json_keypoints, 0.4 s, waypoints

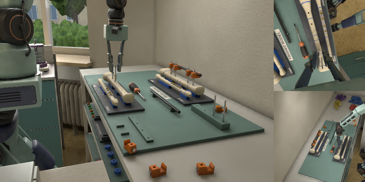R 411 219 134, -4 2 -100, -100 3 4, 24. Base. Camera 131 -843 357, 32 90 -29, 94 -34 0
{"arm": {"points": [416.3, 216.8, 253.6, 433.1, 218.6, 132.7, 389.2, 220.1, 134.7]}, "base": [0.0, 0.0, 0.000]}

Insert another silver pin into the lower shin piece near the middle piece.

{"arm": {"points": [422.3, 203.3, 298.3, 444.1, 204.9, 177.3, 390.2, 206.7, 179.6]}, "base": [-0.1, 0.1, 0.000]}
